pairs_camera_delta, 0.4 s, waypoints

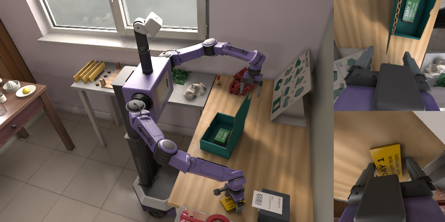R 331 456 1255, 11 74 66, 37 59 -72, 91. L 484 -106 1462, 2 83 55, -85 -28 44, 85. Base. Camera 1219, -11 -74 -66

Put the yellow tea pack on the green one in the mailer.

R: position x=-1 y=-2 z=+0 rotation rx=+0.0 ry=+0.0 rz=+0.0 | L: position x=+1 y=+0 z=+0 rotation rx=-0.3 ry=+0.3 rz=-0.3 | base forward=+0 left=+0 turn_left=+0.0
